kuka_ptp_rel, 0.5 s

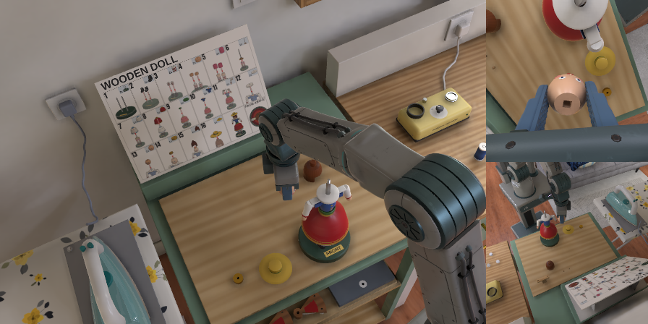R joints -9 17 -10 104 3 59 -58, 526 5 262, -1 0 -100, -82 57 0, 40. Torso joints 492. Camera 71 355 1201, 50 -28 -82, -60 -79 -10

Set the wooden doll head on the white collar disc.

PTP_REL {A1 -0.92, A2 -7.82, A3 -5.95, A4 -0.70, A5 -0.78, A6 8.76, A7 31.24}
GRIP(35.0)
